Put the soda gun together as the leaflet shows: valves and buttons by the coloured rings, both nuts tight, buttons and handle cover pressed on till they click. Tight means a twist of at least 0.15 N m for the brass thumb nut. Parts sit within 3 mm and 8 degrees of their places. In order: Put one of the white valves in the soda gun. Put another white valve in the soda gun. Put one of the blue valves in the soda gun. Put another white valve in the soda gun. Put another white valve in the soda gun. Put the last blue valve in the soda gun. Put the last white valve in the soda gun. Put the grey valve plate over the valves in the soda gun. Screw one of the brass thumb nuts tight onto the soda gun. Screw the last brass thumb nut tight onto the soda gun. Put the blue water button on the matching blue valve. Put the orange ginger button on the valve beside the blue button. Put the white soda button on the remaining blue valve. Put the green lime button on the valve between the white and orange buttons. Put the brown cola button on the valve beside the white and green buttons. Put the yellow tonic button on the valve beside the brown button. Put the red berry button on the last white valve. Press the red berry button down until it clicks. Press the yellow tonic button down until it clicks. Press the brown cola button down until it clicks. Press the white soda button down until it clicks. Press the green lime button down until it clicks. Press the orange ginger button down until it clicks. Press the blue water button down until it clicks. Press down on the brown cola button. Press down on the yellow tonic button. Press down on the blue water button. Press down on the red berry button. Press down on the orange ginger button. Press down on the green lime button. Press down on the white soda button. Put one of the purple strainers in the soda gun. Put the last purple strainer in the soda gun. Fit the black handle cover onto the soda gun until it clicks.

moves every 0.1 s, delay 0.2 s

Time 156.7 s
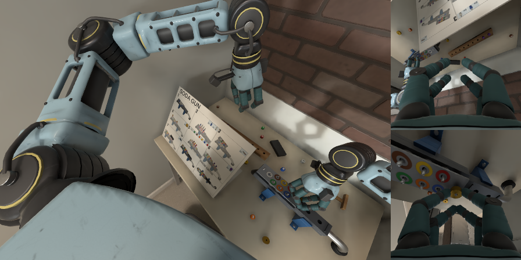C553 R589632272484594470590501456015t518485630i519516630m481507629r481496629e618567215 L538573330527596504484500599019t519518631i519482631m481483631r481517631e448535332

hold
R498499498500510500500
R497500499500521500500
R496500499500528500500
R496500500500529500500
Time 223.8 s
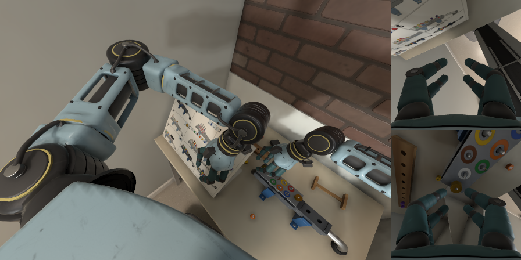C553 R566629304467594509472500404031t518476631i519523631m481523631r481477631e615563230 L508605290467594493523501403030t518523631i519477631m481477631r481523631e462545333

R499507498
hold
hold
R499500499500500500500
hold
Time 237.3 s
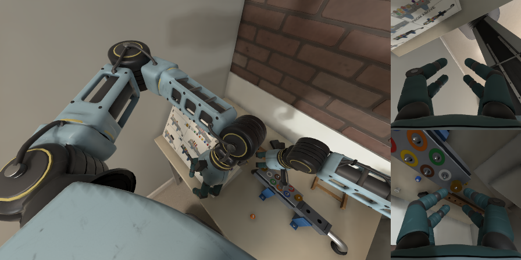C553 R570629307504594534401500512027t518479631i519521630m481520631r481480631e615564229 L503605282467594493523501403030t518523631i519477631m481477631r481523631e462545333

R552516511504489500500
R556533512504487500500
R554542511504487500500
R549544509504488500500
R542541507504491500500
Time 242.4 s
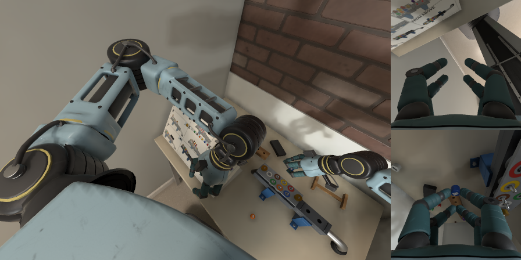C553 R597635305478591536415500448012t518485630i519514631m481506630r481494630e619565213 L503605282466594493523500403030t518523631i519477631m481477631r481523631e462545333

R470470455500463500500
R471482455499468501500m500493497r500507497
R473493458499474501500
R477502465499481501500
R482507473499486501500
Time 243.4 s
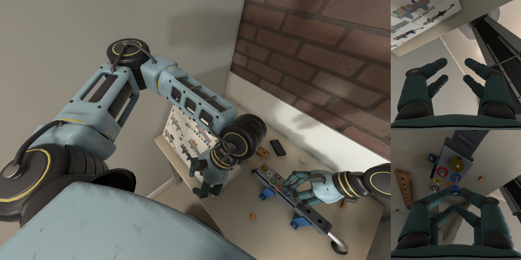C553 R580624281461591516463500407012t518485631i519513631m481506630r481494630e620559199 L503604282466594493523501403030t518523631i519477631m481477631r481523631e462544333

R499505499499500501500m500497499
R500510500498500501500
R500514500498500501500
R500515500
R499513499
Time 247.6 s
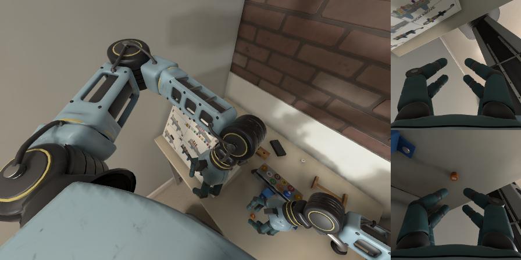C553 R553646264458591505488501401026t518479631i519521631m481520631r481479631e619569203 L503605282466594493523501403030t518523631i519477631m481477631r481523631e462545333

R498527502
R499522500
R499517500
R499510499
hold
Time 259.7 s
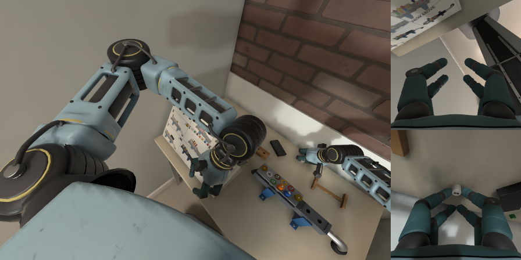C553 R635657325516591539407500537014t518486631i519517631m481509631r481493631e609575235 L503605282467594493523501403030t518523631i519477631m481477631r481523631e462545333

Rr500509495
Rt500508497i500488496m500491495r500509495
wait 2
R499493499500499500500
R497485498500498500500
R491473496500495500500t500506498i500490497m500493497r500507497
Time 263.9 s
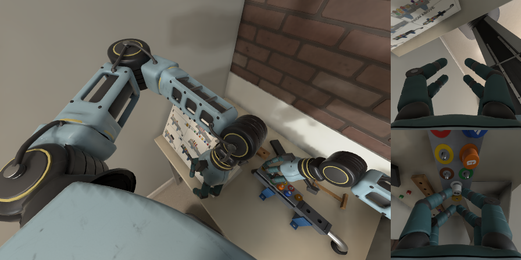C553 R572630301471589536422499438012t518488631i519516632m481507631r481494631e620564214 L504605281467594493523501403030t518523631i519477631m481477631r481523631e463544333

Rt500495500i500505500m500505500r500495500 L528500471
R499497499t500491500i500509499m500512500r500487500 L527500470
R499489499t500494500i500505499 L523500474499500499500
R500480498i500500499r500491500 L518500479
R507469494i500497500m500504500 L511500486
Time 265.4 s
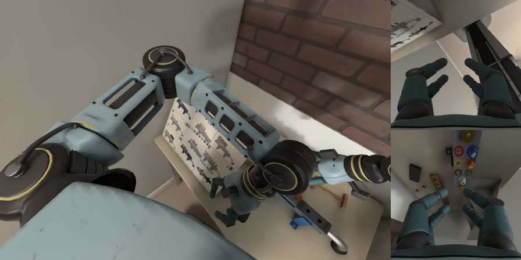C553 R584611294472589536421500438026t518479631i519521631m481521631r481480631e620556200 L517605267467594492523500403030t518523631i519477631m481477631r481523631e483546326

hold
Re500497502 L499499500
R499496499e500492501 L498495500e500493499
R499489500e500486502 L498489500e500486500
R498480500e500479501 L498480500e500478500
R498471500e500472501 L498472499e501472500
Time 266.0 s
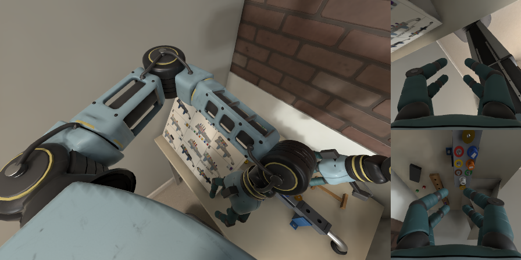C553 R585610293472589536421500438026t518479631i519521631m481521631r481480631e620555200 L517605267467594492523500403030t518523631i519477631m481477631r481523631e483545326

R498464499e500468501 L499465499e500467500
R498462499e500467501 L499462499e500466500
R498463499e500467501 L499463500e500466500
R499464500e500467501 L498464500e500467500
R499467500e500468501 L498467500e500468500
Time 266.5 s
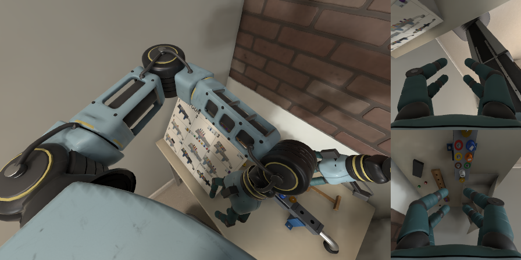C553 R585610293472589536421500438026t518479631i519521631m481521631r481480631e620554200 L517604267467594492523500403030t518523631i519477631m481477631r481523631e483543326

R499467500e500468501 L498467500e500468500
R498468499e500468501 L498469499e500469500
R498471499e500470501 L498472499e501471500
R498478499e500474502 L498479499e501475500
hold
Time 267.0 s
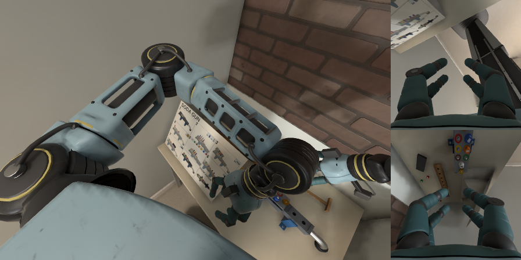C553 R585609293472589536421500438026t518479631i519521631m481521631r481480631e620554200 L517603267467594492523500403030t518523631i519477631m481477631r481523631e483543326

hold
L499498500
hold
hold
hold
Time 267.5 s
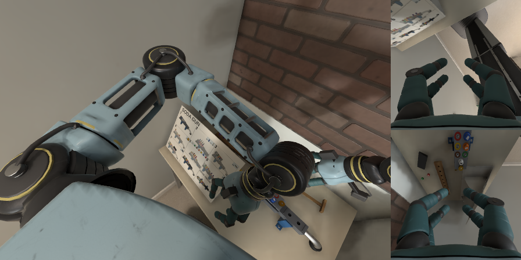C553 R585611293472589536421500438026t518479631i519521631m481521631r481480631e620556200 L517606267467594492523500403030t518523631i519477631m481477631r481523631e483545326

hold
B504500504
B513499514
B525498527
B537498539
B545498547
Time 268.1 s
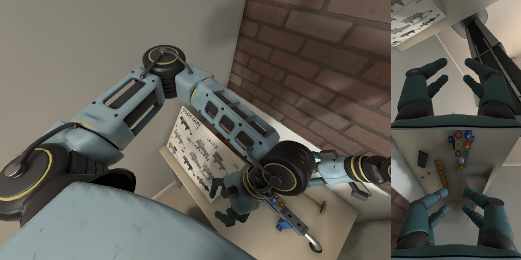C553 R585611294472589536421500438026t518479631i519521631m481521631r481480631e622556203 L518605268467594492523500403030t518523631i519477631m481477631r481523631e483545328

B548498551
B546498550
B540498543
B530498533
B517499519
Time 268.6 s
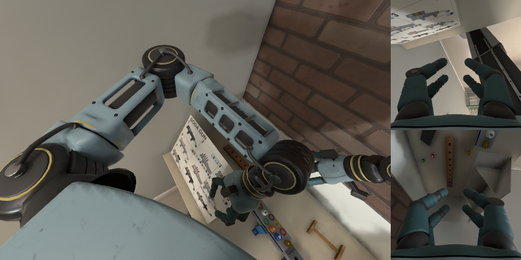C553 R585611294471589536421500438026t518479631i519521631m481521631r481480631e621556204 L517605268467594492523500403030t518523631i519477631m481477631r481523631e481545327

hold
hold
hold
hold
hold
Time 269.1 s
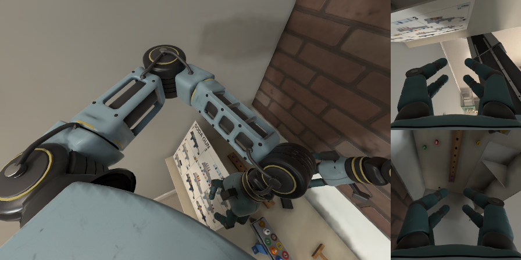C553 R584611292472589536421500438026t518479631i519521631m481521631r481480631e620556198 L517605266467594492523500403030t518523631i519477631m481477631r481523631e483545325

hold
hold
hold
hold
R501505501500503500500
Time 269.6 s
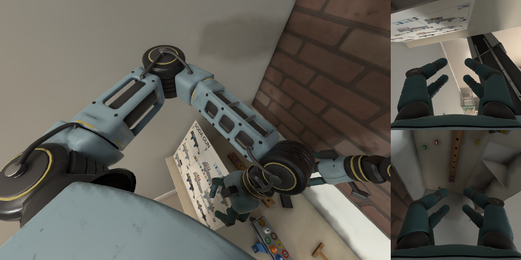C553 R585611293472589536421500438026t518479631i519521631m481521631r481480631e620556199 L517605267467594492523500403030t518523631i519477631m481477631r481523631e482545326

R504513507501507500500
R509523512501512501500
R512531516502518501500
R515538518503525501500
R517543519504532501500
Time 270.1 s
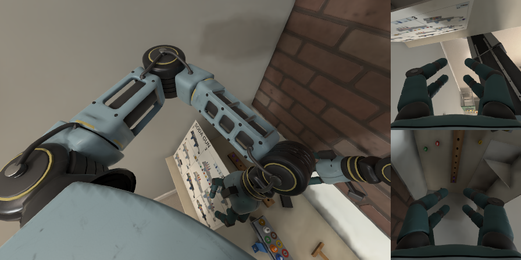C553 R586613295473589538419500441026t518479631i519521631m481521631r481480631e621557201 L517605268467594492523500403030t518523631i519477631m481477631r481523631e483545327

R520546521505539501500
R521548522505544501500
R521548522506547501500
R520548522506549500500
R520548521507550499500
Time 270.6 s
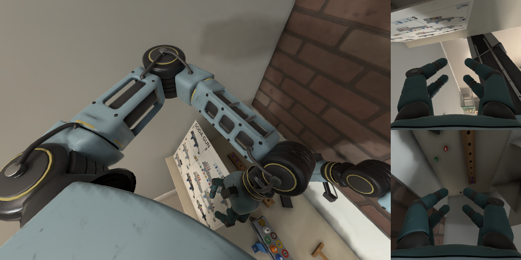C553 R594631303491587549402500481026t518479631i519521631m481521631r481479631e620563205 L517605267467594492523500403030t518523631i519477631m481477631r481523631e483545326

R519548521507550498500
R519548521507550497500e477541542
R519548521506549496500
R519548521505546496500
R518547520504542496500
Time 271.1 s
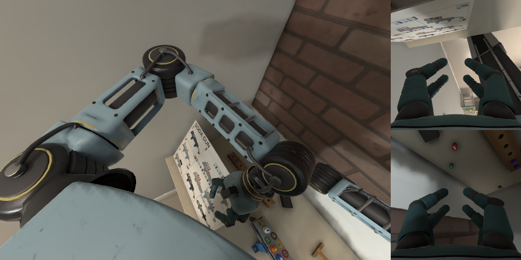C553 R604650311525583550410500544026t518479631i519521631m481521631r481479631e615577217 L517605267467594492523500403030t518523631i519477631m481477631r481523631e483545326

R516543518503535496500
R513538515503529496500
R510531512502521497500
R508524509501515498500
R505515505501509499500
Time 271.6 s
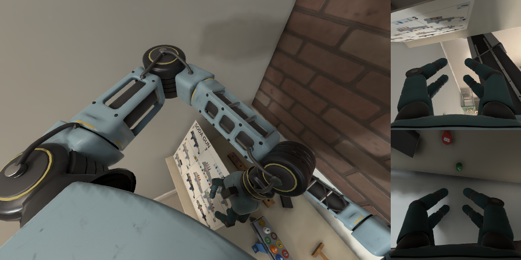C553 R612668319551579534445500584026t518479631i519521631m481521631r481479631e601590234 L517605267467594492523500403030t518523631i519477631m481477631r481523631e483545326

hold
R500502500
hold
hold
hold
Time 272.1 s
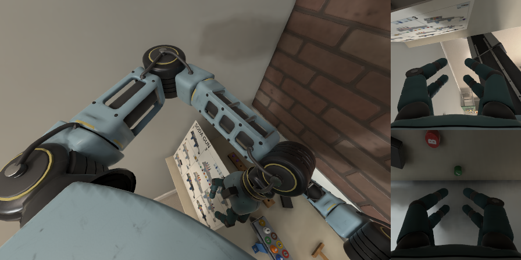C553 R614674321557578527457499590026t518479631i519521631m481521631r481479631e594594240 L517605267467594492523500403030t518523631i519477631m481477631r481523631e483545326

R498507501 L499500500
R498515503
R497521503
R497522503
R497520501
R498517499
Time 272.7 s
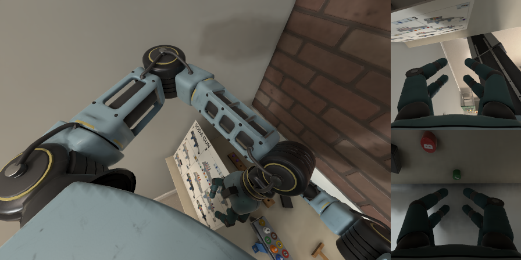C553 R614678322557578527457499590026t518479631i519521631m481521631r481479631e591595242 L517605267467594492523500403030t518523631i519477631m481477631r481523631e483545326

R499514499
R499510499
R499506499
hold
hold
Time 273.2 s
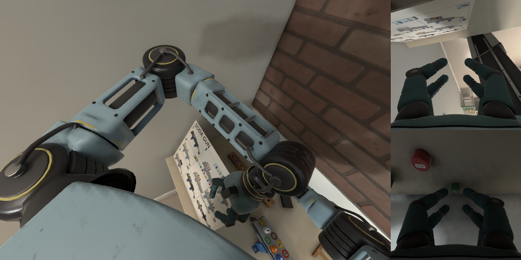C553 R614685323557578527457500590026t518479631i519521631m481521631r481479631e584598245 L518605267467594492523500403030t518523631i519477631m481477631r481523631e483545326

hold
hold
Rt500506500i500495500m500495500r500505500
hold
Rt500506500i500495500r500505500
Rt501506500i500495500m500495500r500505500
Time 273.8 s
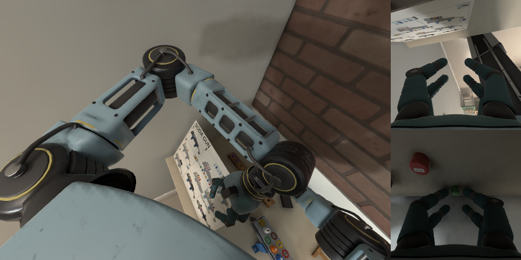C553 R614686323557578527457499590022t518481631i519519631m481519631r481481631e583598245 L518605267467594492523500403030t518523631i519477631m481477631r481523631e483545326

Rt501506500i500495500m500495500r500505500
Rt500501500i500499500r500505500
Rm500495500r500505500
Rt500500499m500495500r500505500
Rm500495500r500505500
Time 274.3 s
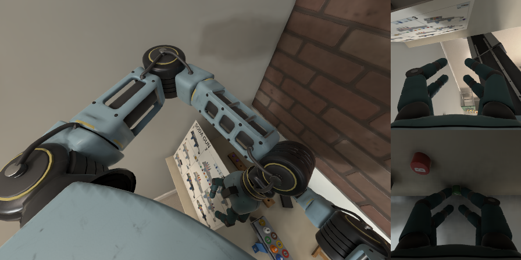C553 R614686323557578527457500590014t518486632i519516632m481512631r481488631e584598246 L518605267467594492523500403030t518523631i519477631m481477631r481523631e483545326

Rm500495500r500505500
Rt500502500i500498500m500499500r500501500
Rt500505498i500493497m500495497r500505497
Rt500508497i500488496m500491495r500509495
hold
Rt500505499i500492498m500495498r500505498
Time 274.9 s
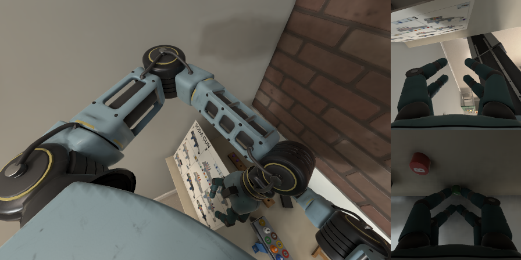C553 R614686323557578527457499590014t518486631i519516631m481507631r481493631e584598245 L518605267467594492523500403030t518523631i519477631m481477631r481523631e483545326

Rt500504499i500493498m500496499
Ri500494498m500497499r500503499
Ri500493497m500496498r500504498
Ri500494498m500497499r500503499
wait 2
R500492499500501500500
R499484498500502500500
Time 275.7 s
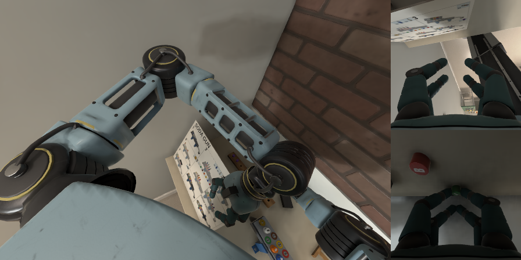C553 R614686323557578527457499590012t518487631i519515631m481507631r481494631e584598245 L518605267467594492523500403030t518523631i519477631m481477631r481523631e483545326

R497474493500507500500
R493468486500512500500e521491492
R487464475500520499500
R482464466500526499500i500492497m500495497r500505497
R477466457499533500500t500505498i500491497m500494497r500506497
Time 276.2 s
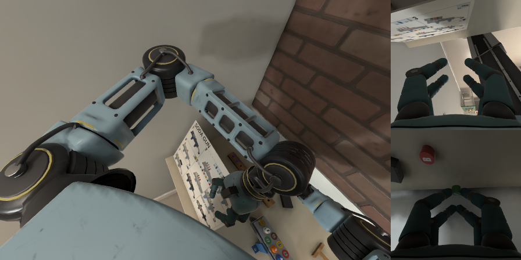C553 R613679320559578523464499593012t518487631i519515631m481507631r481494631e588596243 L517605267467594492523500403030t518523631i519477631m481477631r481523631e483545326

R474468453499537500500t500506498i500490497m500493497r500507497
R473470451499541500500t500507497i500489496r500508496
R473472451499543499500m500492496
R473474452499544499500
R473475453499544499500e495507497
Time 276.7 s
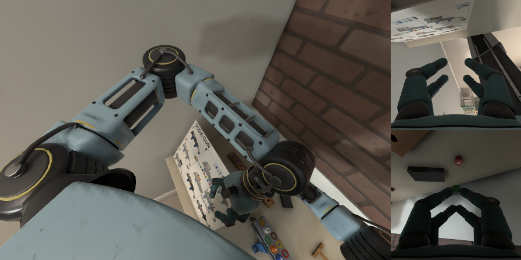C553 R604666304562578496508499600012t518487631i519515631m481506630r481494630e593596238 L518605267467594492523500403030t518523631i519477631m481477631r481523631e483545326

R473475454499545500500e504496501
R473475454499545500500e517478508
R473475454499545500500e526465510
R473476453499546500500e528463506
R473478451498546500500e526471496
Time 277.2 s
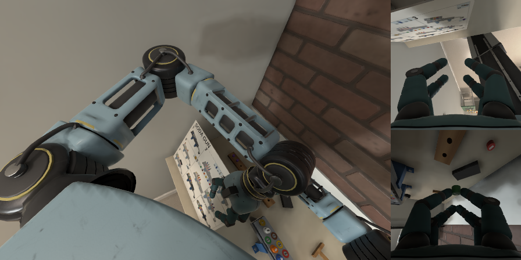C553 R595657287552578465557499582012t518487631i519515631m481506630r481494630e594596237 L518605267467594492523500403030t518523631i519477631m481477631r481523631e483545326

R472482450498546500500e524479487
R470487448498545500500e523483480
R468492447499544500500e524482476
R468498447499541500500e524480473
R468503447499538501500e522483470
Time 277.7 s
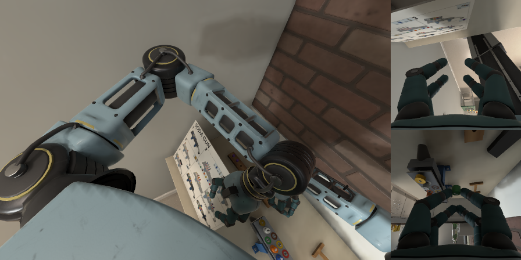C553 R582650266521578441595499532012t518487631i519515631m481506630r481494630e604585235 L517605267467594492523500403030t518523631i519477631m481477631r481523631e483545326

R470507451499533501500e517491468
R473509457499528501500e512498468
R478509465499521501500e507501473
R482508473499515501500
R488505483t500505498i500490496m500494497r500506497
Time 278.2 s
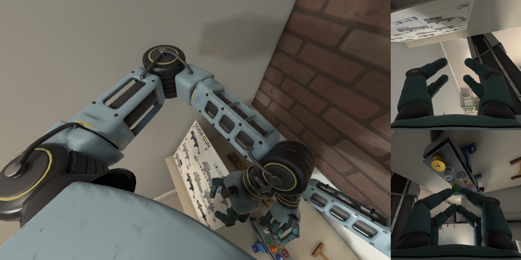C553 R571651248493578438599499488012t518487631i519515631m481506630r481494630e612580223 L518605267467594492523500403030t518523631i519477631m481477631r481523631e483545326

R493503491t500503499i500493498m500497499r500503499
Ri500494498
R498500499500501500500
hold
hold
R499504501499500500500
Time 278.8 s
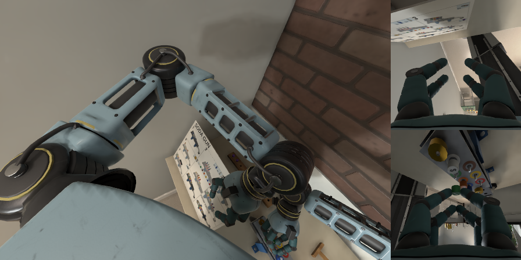C553 R567654243486578439597500478012t518486631i519515631m481507630r481494630e613581217 L518606268467594492523500403030t518523631i519477631m481477631r481523631e483545326

R499509502498500501500
R499513502
R499514502
R499513501
R499510500
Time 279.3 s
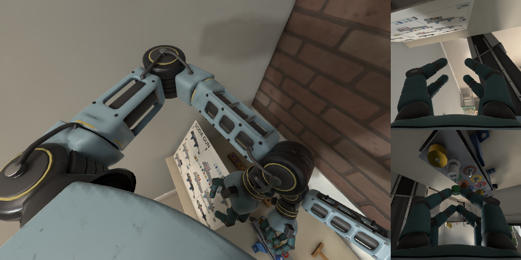C553 R567656243485577437597501478012t518486631i519515631m481507630r481494630e612582219 L518606267467594492523500403030t518523631i519477631m481477631r481523631e483545326

hold
R499503499
hold
hold
hold
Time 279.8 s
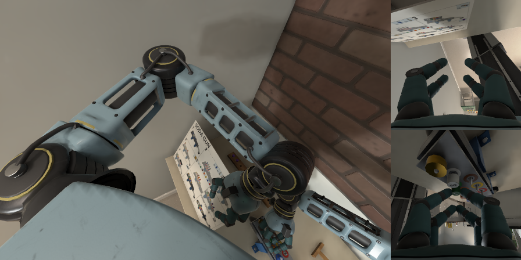C553 R567660243485577437597501478012t518486631i519515631m481507630r481494630e611584220 L518606268467594492523500403030t518523631i519477631m481477631r481523631e483545326

hold
Rt500503499i500495498m500497499r500503499
Rt500501500i500498500m500499500r500501500
Rt500499500i500501500m500501500r500499500
Rt500497500i500503500m500503500r500497500
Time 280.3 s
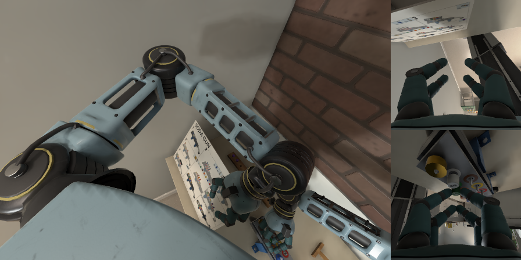C553 R567660243485577437597501478013t518486631i519515631m481507630r481494630e611584220 L518606268467594492523500403030t518523631i519477631m481477631r481523631e483545326

Rt500495500i500505500m500505500r500495500
Rt500492499i500508499m500512500r500488500
Rt500496500i500504500
Ri500501500r500491500
Ri500499500m500504500
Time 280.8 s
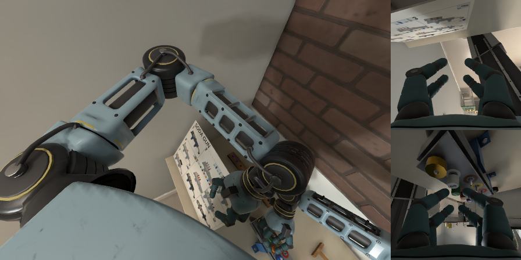C553 R567660243485577437597501478023t518481631i519520631m481512631r481488631e611584219 L518606267467594492523500403030t518523631i519477631m481477631r481523631e483545326

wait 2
R499499500
R499497500
R499489499
R500479497
R504468487
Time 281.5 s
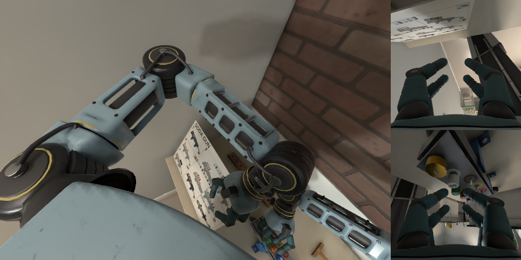C553 R567659243485577437597501478026t518479631i519521631m481520631r481479631e611584219 L518606267467594492523500403030t518523631i519477631m481477631r481523631e483545326

R510460477
R515459466499500499500
R517462460
R516469463
R513476469
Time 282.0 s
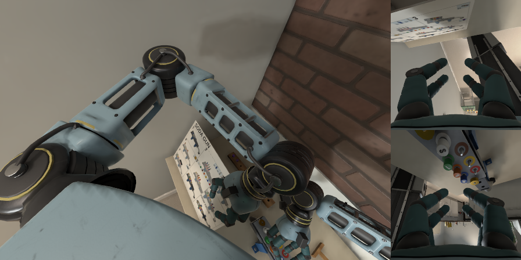C553 R570647236485577438597500478026t518479631i519521631m481520631r481479631e615578212 L518606267467594492523500403030t518523631i519477631m481477631r481523631e483545326

R508485480
hold
hold
hold
hold
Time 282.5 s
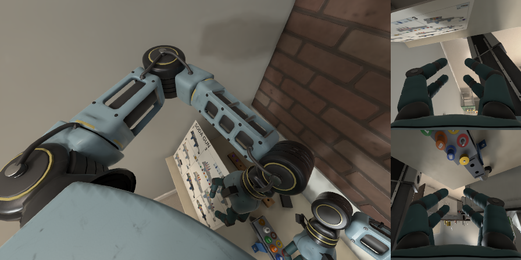C553 R575639227486577437597500478026t518479631i519521631m481520631r481479631e618571200 L518606268467594492523500403030t518523631i519477631m481477631r481523631e483545327

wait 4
R498500500
hold
hold
hold
B500500498
B499500492
B499500483
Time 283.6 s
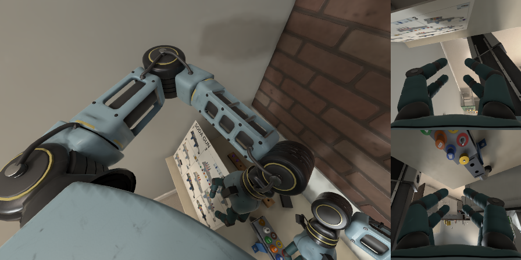C553 R575640227486576437597500478026t518479631i519521631m481520631r481479631e618571200 L518606268467594492523500403030t518523631i519477631m481477631r481523631e483545326

R498499499 B498500473
B498500463
B497500454
B497500447
B496500440
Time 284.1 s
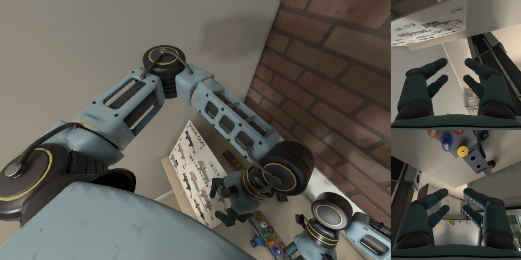C553 R575639227486576437597500478026t518479631i519521631m481520631r481479631e618570197 L518606267467594492523500403030t518523631i519477631m481477631r481523631e484545326

B496500433
B495500427
B495500422
B495500418
B495500415
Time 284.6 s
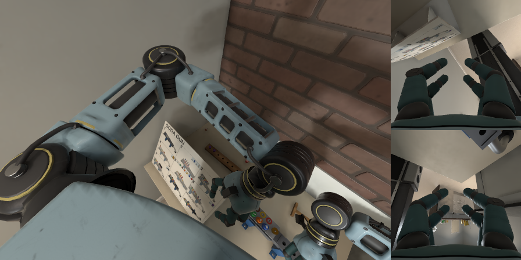C553 R575639227486576437597500478026t518479631i519521631m481520631r481479631e617570196 L518606267467594492523500403030t518523631i519477631m481477631r481523631e486545326

B495500414
B495500414
B495500414
B494500415
B494500418
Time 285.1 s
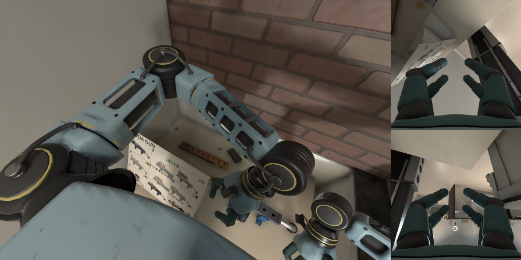C553 R574639227486576437597500478026t518479631i519521631m481520631r481479631e618571200 L517606268467594492523500403030t518523631i519477631m481477631r481523631e483545326

B495500422
B496500427
B496500433
B496500439
B497500446
